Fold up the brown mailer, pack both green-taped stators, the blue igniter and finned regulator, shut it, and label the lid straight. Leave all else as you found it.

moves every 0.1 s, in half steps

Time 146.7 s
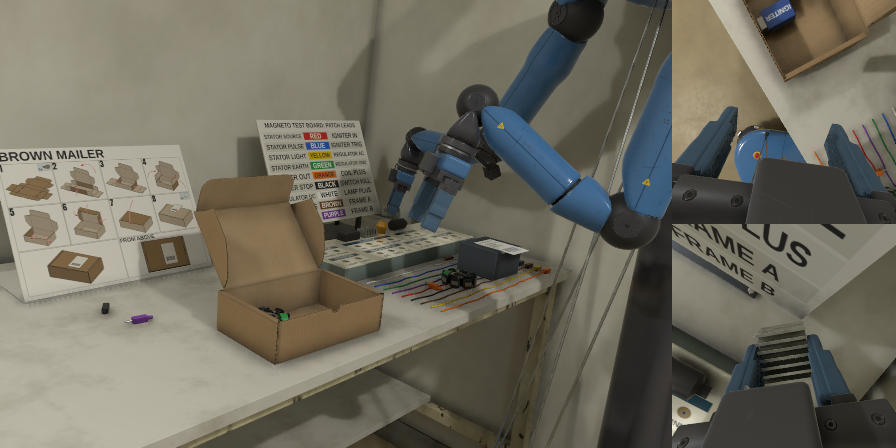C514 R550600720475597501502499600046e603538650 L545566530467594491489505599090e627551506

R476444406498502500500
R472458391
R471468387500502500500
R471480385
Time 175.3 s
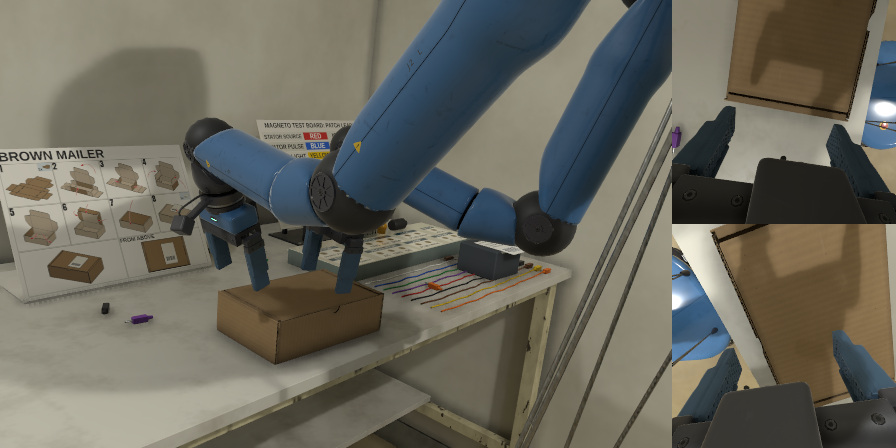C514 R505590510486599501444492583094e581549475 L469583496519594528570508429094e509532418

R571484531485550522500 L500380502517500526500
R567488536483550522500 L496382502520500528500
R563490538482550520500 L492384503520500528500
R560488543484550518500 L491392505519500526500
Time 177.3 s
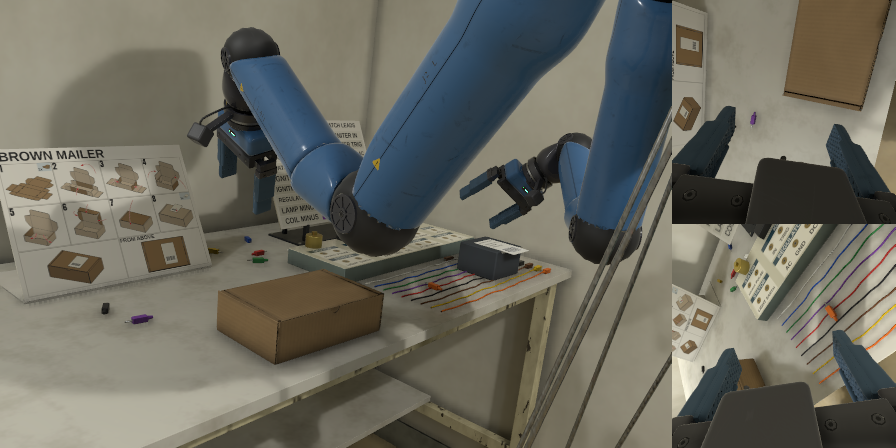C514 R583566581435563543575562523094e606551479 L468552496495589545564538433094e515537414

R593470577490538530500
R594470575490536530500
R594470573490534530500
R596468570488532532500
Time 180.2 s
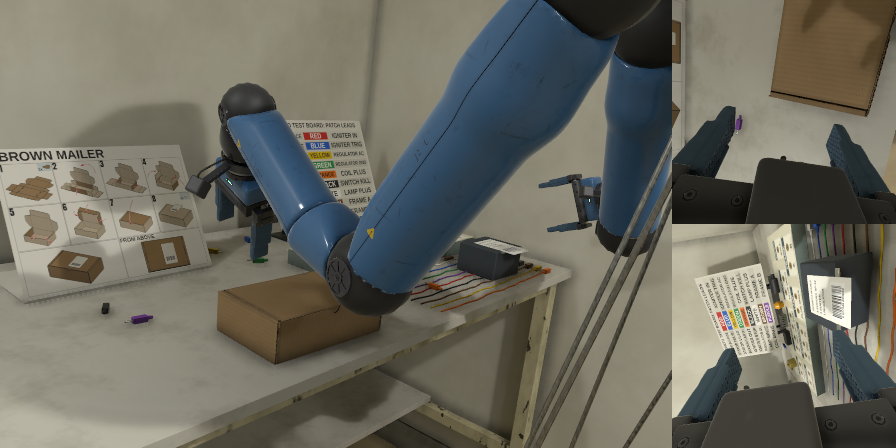C514 R631570615435538566527593473094e628556507 L468571496495589545564538433094e515555414

R500542500e500542498 L500542500e500540500
R500538500e500540498 L500538500e500540502
R500538498e500542498 L500538500e500540500
R500538498e500542498 L500538500e500540502
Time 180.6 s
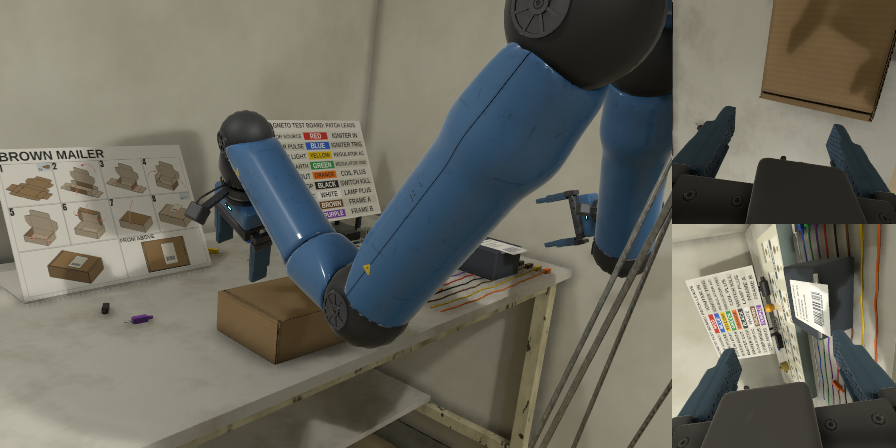C514 R631579615435538566527593473094e628565507 L468580496495589545564538433094e515564414

R500536500e500542500 L500536498e498540502
R500528500e500540502 L500528500e497538504
R500516500e500526500 L500516500e499524504
R500504500
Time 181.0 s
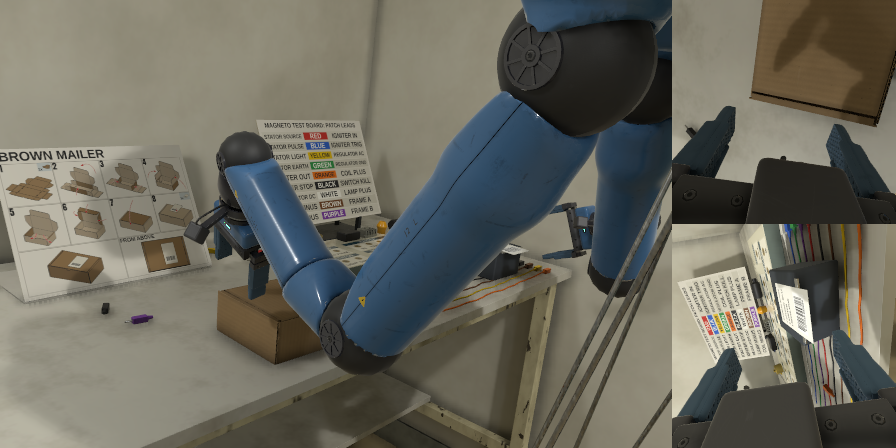C514 R631586615435538566527593473094e628573507 L468587496495589545564538433094e515572414

hold
hold
hold
hold
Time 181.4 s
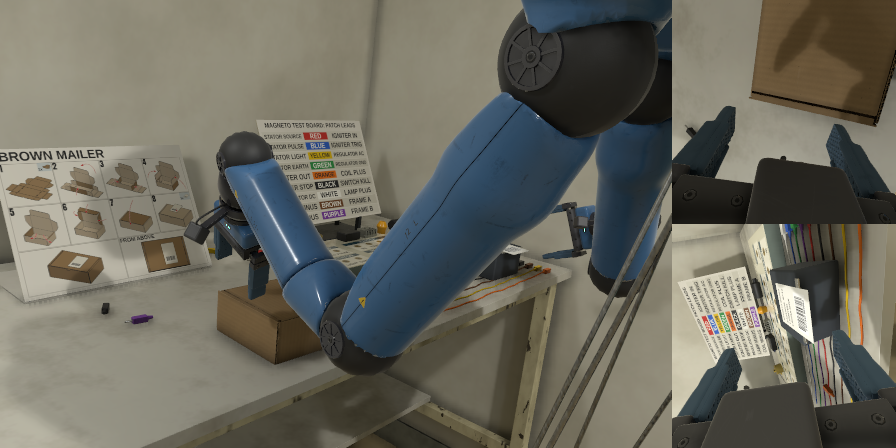C514 R631585615435538566527593473094e628573507 L468586496495589545564538433094e515572414

R490530513511500511460
R481558525521500522460
R477562527523502523460
R478550529523502521500
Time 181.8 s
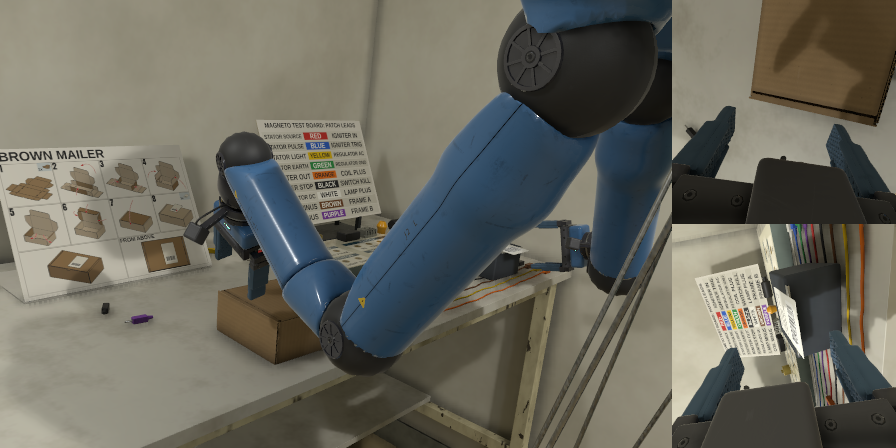C514 R627595619432521570515598485081e628572509 L468587496495589545564538433094e515572414

R477534527516500514460
R477514525507500507465
R478504521502502504500
R480502519
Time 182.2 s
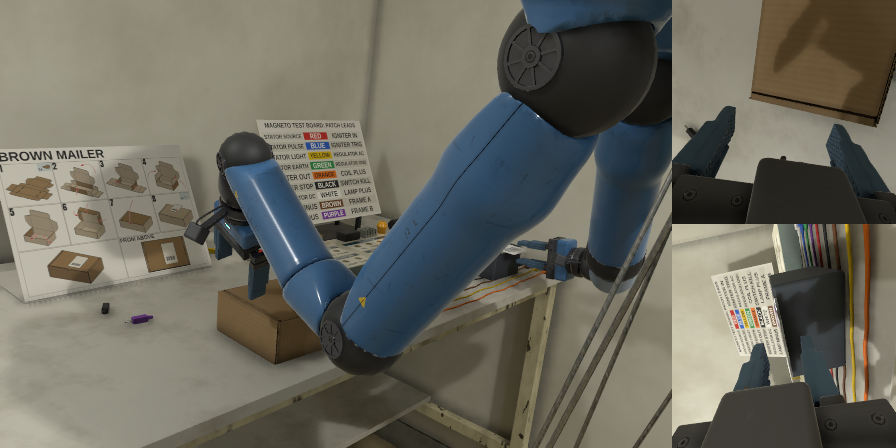C514 R622600625431510571507599493032e629568515 L468587496495589545564538433094e515572414

R489500511500500500500
hold
hold
R500500500
hold
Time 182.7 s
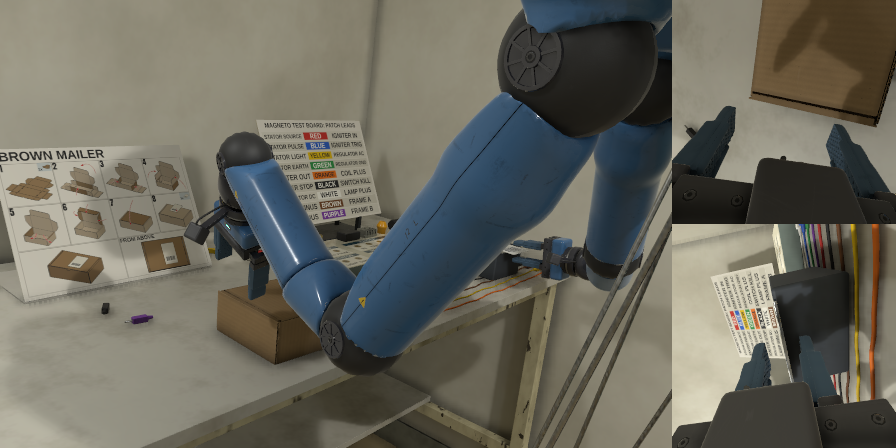C514 R621600626431510571507600493032e628567516 L468587496495589545564538433094e515572414

R500500500500500500468 L500500500500500500460
L500500500500500500460
L500498500500500500460
hold
L500500500500500500460
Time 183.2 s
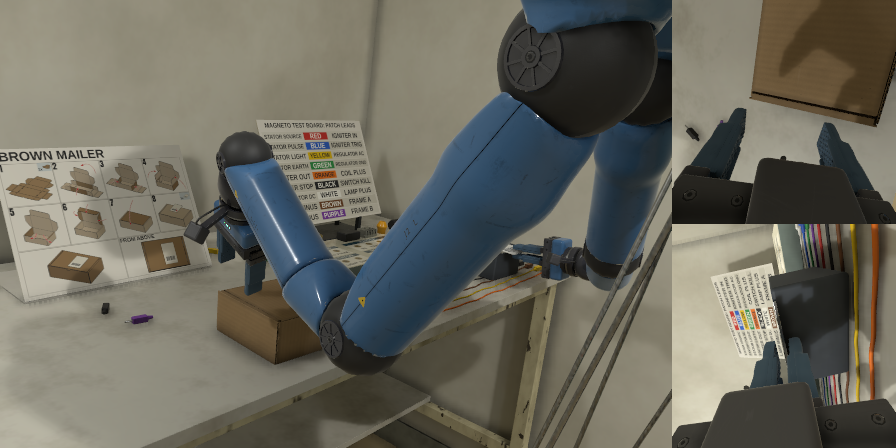C514 R621600626431510571507600493005e628567516 L468586496495589545564538433067e515572414

L500500500500500500460
L500500500500500500471
hold
hold
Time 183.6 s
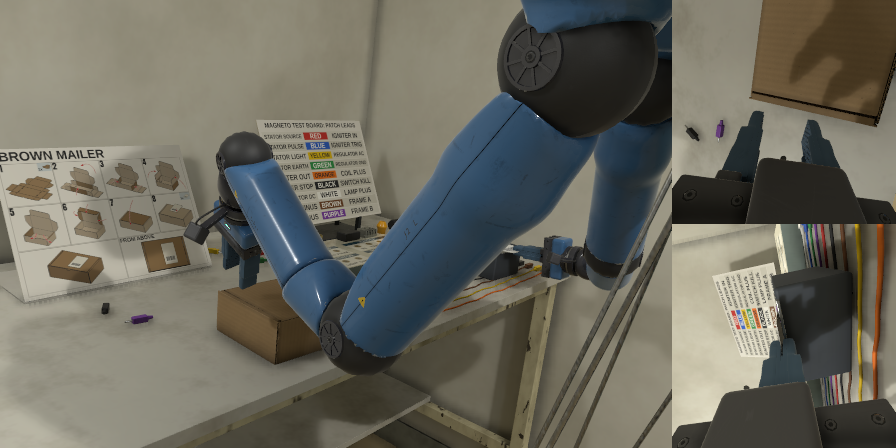C514 R621599626431509571506600493000e629567517 L468587496495589545564538433034e515572414

hold
R500502498 L502496502500496498500
R507490491 L506484517499478494500
R514472482500500500500 L512470533499458490500
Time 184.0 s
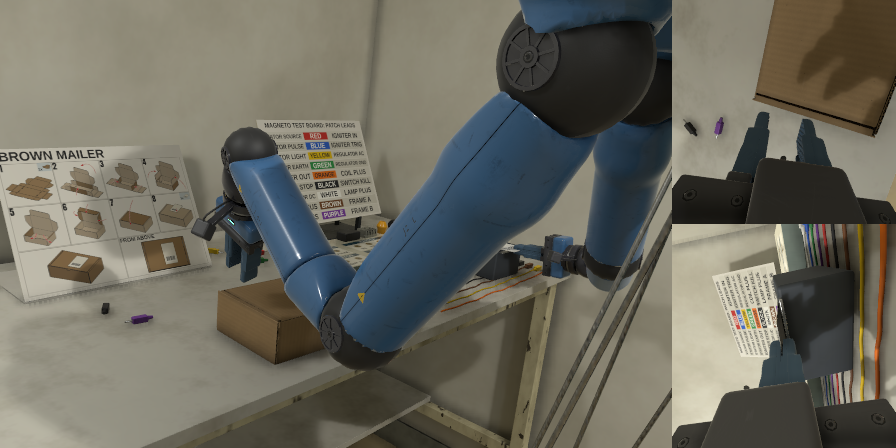C514 R621598625431510571507600493000e628568516 L469584499492590544573535441031e515571416

R523446475502500502500 L517464536498450486500
R519428473502500504500 L517464536498450486500
R480430466498500500500 L515466538498450486500
R434444460492500497500 L515470540498450486500
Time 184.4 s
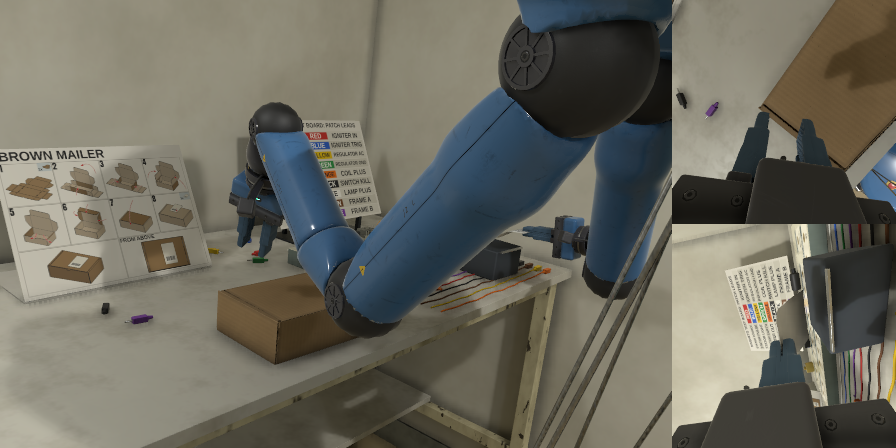C514 R620584618431510572506599492000e626574507 L472577508486591538593526473031e515565425

R404462456485500494500 L515474538498450486500
R389478454483498494500 L515476536500448486500
R387484452483498494500 L515480536500448486500
R389484450483500492500 L517484538498450486500
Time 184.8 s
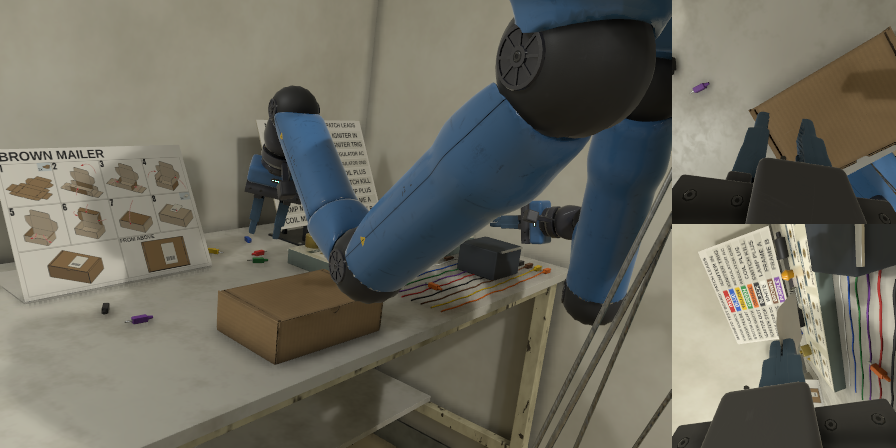C514 R596578608432524569512597479000e614582494 L475572516482593531598515512031e516558434

R391484449483500492500 L517488538498450486500
R391486451483498494500 L519492538498450486500
R389486452483498494500 L517496538498450486500
R389486450483498492500 L517496538500450488500
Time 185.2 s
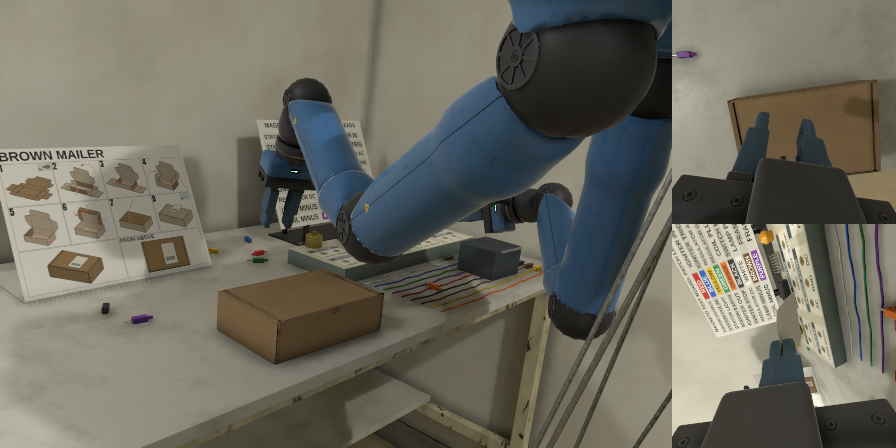C514 R572575597434537565518592466000e606585486 L479571525482596522587506548031e517548443

R392486445483498494500 L517496536500450488500
R396488441487500496500 L518498534500452488500
R399494432494500497500 L511498521499470492500
R404498426
